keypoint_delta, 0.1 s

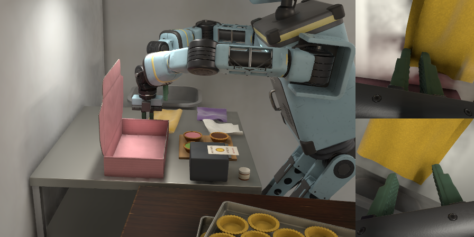R -60 519 1628, 6 100 -7, -78 0 -63, 48. L -97 567 1426, 2 100 1, 100 -2 -7, 14. Base. Camera 580, 1 35 94, 100 -3 0

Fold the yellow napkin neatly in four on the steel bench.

R497499498500500502505500497 L500494500496500500505500500
